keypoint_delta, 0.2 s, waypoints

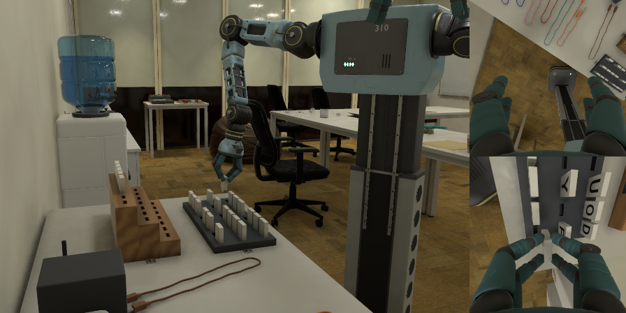R -32 361 1386, -21 97 -7, -92 -22 -32, 6, tips 19 -12 130, 19 11 130, -19 11 130, -19 -12 130. L 296 -93 712, 0 100 0, -77 0 64, 112, tips 19 66 131, 19 -66 131, -19 -66 131, -19 66 131. Base. Camera 468, 0 20 98, 100 -1 0

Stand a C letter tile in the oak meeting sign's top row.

R443438427495499498507501502t500512494i500480490m500480490r500520490 L500500500500500500500500500 B500500500
